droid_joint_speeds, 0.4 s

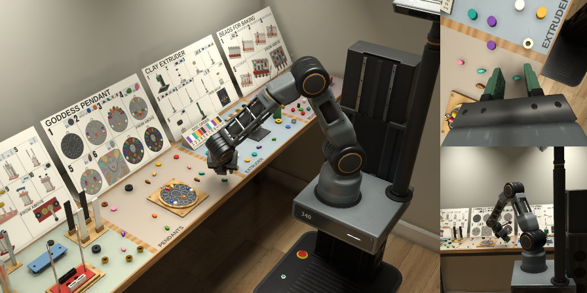R joints 45 20 116 -39 61 -50, 253 -335 833, -49 -29 -82, -50 86 0, 38. Torso joints 359. Base. Camera 1399 518 1879, -66 -50 -56, -60 80 0

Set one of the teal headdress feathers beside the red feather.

[0.00, 0.04, 0.03, -0.03, -0.06, 0.02, 0.60, 0.000, 0.000, 0.000, 0.000]
